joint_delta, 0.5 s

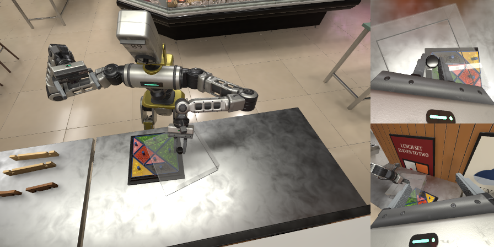R joints 74 64 -5 130 -81 80 16, 342 -193 1307, 72 64 -26, 69 -70 20, 110. L joints 105 56 -91 135 -111 85 79, 423 176 1034, 59 -1 -81, -3 -100 0, 29. Torso joints 387. Base. Camera 800 246 1782, -58 -6 -81, -9 100 -1

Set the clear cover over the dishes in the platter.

R498501502501500499500500 L493306516491503484536490 B500500500
